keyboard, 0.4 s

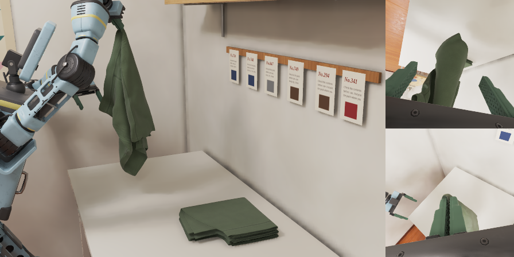R -285 66 1788, 28 63 73, 93 0 -36, 3. L -481 429 2046, 47 70 -53, 76 -2 65, 100. Base. Camera 1589, -1 26 96, 100 3 0

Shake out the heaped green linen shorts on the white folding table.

R> d8 f4 w7 i1 e10 l1 x1 L> d9 r8 s12 k4 q2 l4 x7
